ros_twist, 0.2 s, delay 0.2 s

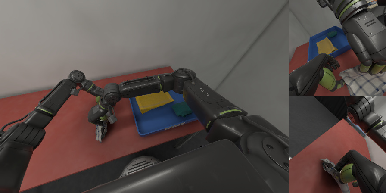R 366 128 110, 1 0 -100, -1 100 0, 1, tips 14 33 124, 19 49 125, 5 48 126, -13 47 122, -28 49 109. L 473 97 95, -31 4 -95, 11 99 1, 41, tips 15 -19 124, 21 -75 126, 4 -75 126, -13 -74 122, -28 -77 109. Base. Camera 97 -21 607, 59 -19 -78, -30 -96 0

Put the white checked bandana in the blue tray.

right_twist: {linear: {x: 0.000, y: 0.000, z: 0.000}, angular: {x: 0.00, y: 0.00, z: 0.00}}
right_gripper: {position: 0.000}
right_thumb: {thumb_x: 0.000, thumb_y: 0.000, thumb_z: 0.000}
right_index: {index_x: 0.000, index_y: 0.000, index_z: 0.000}
right_middle: {middle_x: 0.000, middle_y: 0.000, middle_z: 0.000}
right_ring: {ring_x: 0.000, ring_y: 0.000, ring_z: 0.000}
right_little: {little_x: 0.000, little_y: 0.000, little_z: 0.000}
left_twist: {linear: {x: -0.017, y: 0.006, z: -0.002}, angular: {x: -0.06, y: 0.12, z: -0.13}}
left_gripper: {position: 0.041}
left_thumb: {thumb_x: 0.000, thumb_y: 0.000, thumb_z: 0.000}
left_index: {index_x: 0.000, index_y: 0.000, index_z: 0.000}
left_middle: {middle_x: 0.000, middle_y: 0.000, middle_z: 0.000}
left_ring: {ring_x: 0.000, ring_y: 0.000, ring_z: 0.000}
left_little: {little_x: 0.000, little_y: 0.000, little_z: 0.000}
cmd_vel: {linear: {x: 0.000, y: 0.000}, angular: {z: 0.00}}
